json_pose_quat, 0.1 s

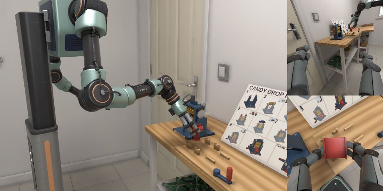R 437 -422 953, 45 -39 -80, -66 -75 -1, 50, tips 0 -34 145, 12 34 147, -12 34 146. L 373 225 931, 44 -90 -2, -88 -43 -19, 126, tips 0 75 145, 12 -74 147, -12 -74 147. Base. Camera -280 -1144 1339, 52 82 -23, 84 -54 -2
{"right": {"position": [0.437, -0.422, 0.953], "rotation": [0.109, 0.887, -0.337, 0.295], "gripper": 0.050, "thumb": [0.000, -0.034, 0.145], "index": [0.012, 0.034, 0.147], "middle": [-0.012, 0.034, 0.146]}, "left": {"position": [0.373, 0.225, 0.931], "rotation": [0.311, 0.566, -0.435, 0.628], "gripper": 0.126, "thumb": [0.000, 0.075, 0.145], "index": [0.012, -0.074, 0.147], "middle": [-0.012, -0.074, 0.147]}, "base": [0.000, 0.000, 0.000]}

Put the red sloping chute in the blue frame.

{"right": {"position": [0.456, -0.374, 0.960], "rotation": [0.086, 0.911, -0.267, 0.302], "gripper": 0.035, "thumb": [0.000, -0.015, 0.141], "index": [0.012, 0.018, 0.143], "middle": [-0.012, 0.020, 0.143]}}
